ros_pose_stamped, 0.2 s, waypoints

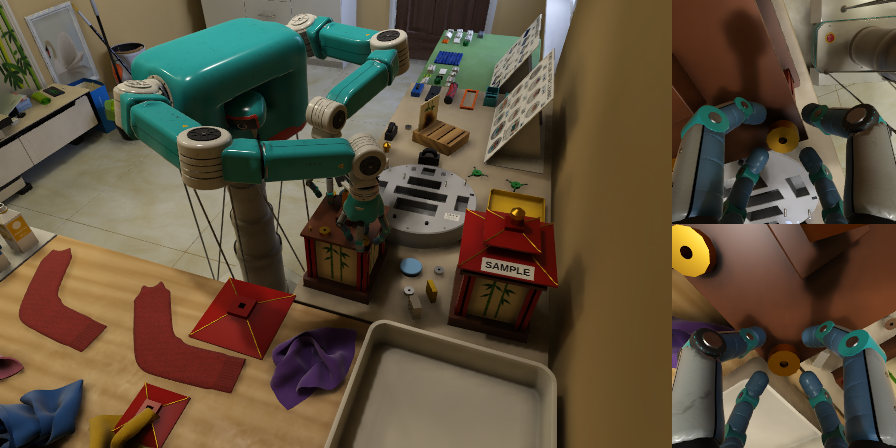R 551 -117 197, 1 0 -100, 89 45 0, 43, tips 0 -28 123, 28 0 123, 0 28 123, -28 0 123. L 388 -34 196, 1 0 -100, -76 -66 -1, 42, tips 0 28 123, 28 0 123, 0 -28 123, -28 0 123. Base. Camera 967 -697 872, -49 57 -66, 78 63 -2
right_pose: {position: {x: 0.5514, y: -0.1170, z: 0.1967}, orientation: {x: 0.523, y: 0.852, z: 0.000, w: 0.003}}
right_gripper: {position: 0.0428}
right_thumb: {thumb_x: 0.0000, thumb_y: -0.0282, thumb_z: 0.1233}
right_index: {index_x: 0.0279, index_y: 0.0000, index_z: 0.1233}
right_middle: {middle_x: 0.0000, middle_y: 0.0280, middle_z: 0.1229}
right_ring: {ring_x: -0.0279, ring_y: 0.0000, ring_z: 0.1228}
left_pose: {position: {x: 0.3885, y: -0.0341, z: 0.1957}, orientation: {x: -0.910, y: 0.415, z: -0.003, w: 0.003}}
left_gripper: {position: 0.0420}
left_thumb: {thumb_x: 0.0000, thumb_y: 0.0276, thumb_z: 0.1227}
left_index: {index_x: 0.0276, index_y: 0.0000, index_z: 0.1228}
left_middle: {middle_x: 0.0000, middle_y: -0.0279, middle_z: 0.1230}
left_ring: {ring_x: -0.0279, ring_y: 0.0000, ring_z: 0.1226}
base: {forward: 0.0000, left: 0.0000, turn_left: 0.000}

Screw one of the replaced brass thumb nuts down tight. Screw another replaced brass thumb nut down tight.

right_pose: {position: {x: 0.5515, y: -0.1167, z: 0.1968}, orientation: {x: 0.289, y: 0.957, z: 0.001, w: 0.002}}
right_gripper: {position: 0.0435}
right_thumb: {thumb_x: 0.0000, thumb_y: -0.0282, thumb_z: 0.1234}
right_index: {index_x: 0.0280, index_y: 0.0000, index_z: 0.1234}
right_middle: {middle_x: 0.0000, middle_y: 0.0289, middle_z: 0.1232}
right_ring: {ring_x: -0.0280, ring_y: 0.0000, ring_z: 0.1228}
left_pose: {position: {x: 0.3887, y: -0.0335, z: 0.1955}, orientation: {x: -0.985, y: 0.174, z: -0.002, w: 0.003}}
left_thumb: {thumb_x: 0.0000, thumb_y: 0.0277, thumb_z: 0.1227}
left_index: {index_x: 0.0271, index_y: 0.0000, index_z: 0.1222}
left_middle: {middle_x: 0.0000, middle_y: -0.0279, middle_z: 0.1225}
left_ring: {ring_x: -0.0283, ring_y: 0.0000, ring_z: 0.1227}
base: {forward: -0.0002, left: 0.0000, turn_left: 0.001}
